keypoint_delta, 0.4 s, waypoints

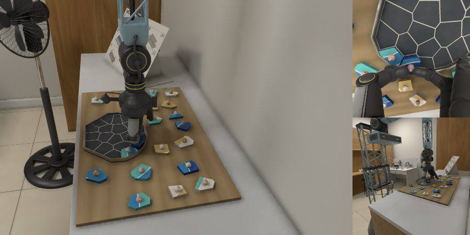R -94 564 747, 1 100 1, 6 -1 100, 8, tips 0 -18 158, 30 113 167, 0 14 160, -30 113 167. Base. Camera 615, 3 54 84, 100 -6 0

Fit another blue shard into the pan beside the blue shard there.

R500502499500500509499500493t500502499i500504496m500497499r500504496 B500500500
